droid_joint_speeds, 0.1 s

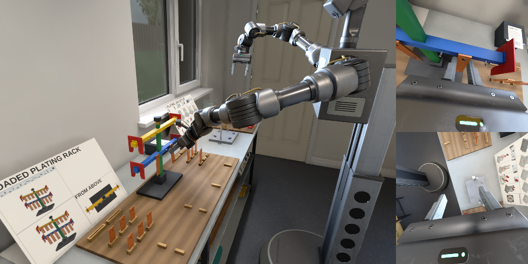R joints 130 44 -125 86 -68 44 50, 561 -338 477, 4 38 -92, 100 -8 1, 76. L joints 72 34 -96 78 -28 -37 112, 739 268 171, 73 -1 -69, -2 -100 -1, 25. Torso joints 850. Base. Camera 260 1186 654, 33 -87 -36, -93 -36 1

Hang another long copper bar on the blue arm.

[0.00, 0.00, 0.00, 0.00, 0.00, 0.00, 0.00, 0.31, -0.05, 0.04, -0.07, 0.05, 0.33, -0.07, -0.13, 1.00, 0.000, 0.000, 0.000, 0.00]
